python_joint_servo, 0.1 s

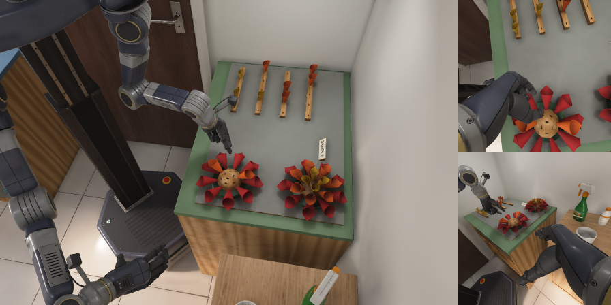R joints 17 44 -11 45 65 -104 -47, 500 -124 174, -55 42 -72, 52 85 10, 96, tips 15 -12 123, 21 106 124, 4 106 125, -13 107 122, -28 104 102. L joints 51 -10 -39 115 -22 -97 135, 357 305 110, 60 -3 -80, 67 -54 52, 22, tips 15 -21 124, 15 -72 125, 7 -44 74, -10 -40 66, -21 -39 60. Torso joints 698. Base. Camera 899 -103 1066, -45 34 -83, 65 76 -5
right.servo_j([0.289, 0.772, -0.196, 0.785, 1.141, -1.815, -0.818])
right.gripper.move(0.096)
right.move_thumb(0.015, -0.012, 0.123)
right.move_index(0.021, 0.106, 0.124)
right.move_middle(0.004, 0.106, 0.125)
right.move_ring(-0.013, 0.107, 0.122)
right.move_little(-0.028, 0.104, 0.102)
left.servo_j([0.898, -0.173, -0.688, 1.999, -0.391, -1.701, 2.356])
left.gripper.move(0.022)
left.move_thumb(0.015, -0.021, 0.124)
left.move_index(0.015, -0.072, 0.125)
left.move_middle(0.007, -0.044, 0.074)
left.move_ring(-0.010, -0.040, 0.066)
left.move_little(-0.021, -0.039, 0.060)
torso.move(0.698)
base.move(0.000, 0.000, 0.000)

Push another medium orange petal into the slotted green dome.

left.servo_j([0.945, -0.085, -0.576, 1.945, -0.343, -1.689, 2.078])
